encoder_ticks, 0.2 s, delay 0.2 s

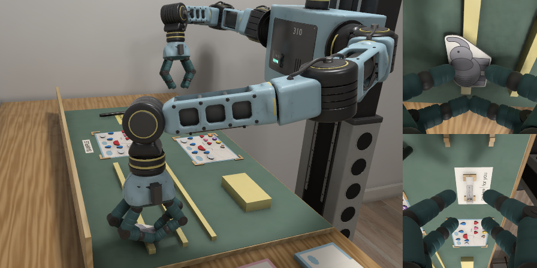R joints 104 92 -99 133 -76 84 40, 337 -277 132, -1 26 -97, -100 0 0, 28, tips 19 -22 131, 19 22 131, -19 22 131, -19 -22 131. L joints 83 38 -94 57 -96 83 -156, 592 337 21, -1 12 -99, -100 -7 0, 26, tips 19 21 109, 19 -21 109, -19 -6 107, -19 6 107. Torso joints 635. Base. Camera 737 875 451, -36 -85 -37, -93 37 5
3236,3098,917,3562,1188,3008,2509,28,19,-22,131,19,22,131,-19,22,131,-19,-22,131,2993,2484,980,2701,950,2992,273,26,19,21,109,19,-21,109,-19,-6,107,-19,6,107,635,0,0,2048

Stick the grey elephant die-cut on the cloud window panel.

3236,3099,917,3562,1188,3008,2509,28,19,-23,132,19,22,131,-19,22,131,-19,-22,131,3009,2506,983,2756,950,3012,303,11,19,17,107,19,-15,106,-19,-4,105,-19,4,106,635,0,0,2048
